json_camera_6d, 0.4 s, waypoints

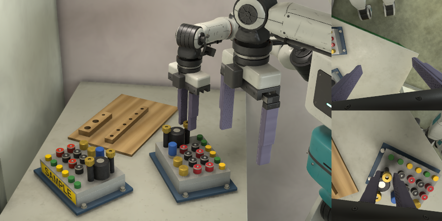R 61 34 1567, -1 88 47, 59 38 -71, 32. L 150 56 1062, -1 88 47, 40 44 -80, 128. Base. Camera 894, 1 -88 -47
{"right": {"position": [0.061, 0.034, 1.567], "rotation": [0.809, -0.269, 0.523, 0.588, 0.384, -0.712], "gripper": 0.032}, "left": {"position": [0.150, 0.056, 1.062], "rotation": [0.915, -0.182, 0.361, 0.404, 0.437, -0.804], "gripper": 0.128}, "base": [0.000, 0.000, 0.000]}

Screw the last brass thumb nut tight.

{"right": {"position": [0.062, 0.034, 1.567], "rotation": [0.681, -0.339, 0.649, 0.732, 0.329, -0.596], "gripper": 0.032}, "left": {"position": [0.151, 0.055, 1.062], "rotation": [0.915, -0.182, 0.361, 0.404, 0.437, -0.804], "gripper": 0.128}, "base": [0.000, 0.000, 0.000]}
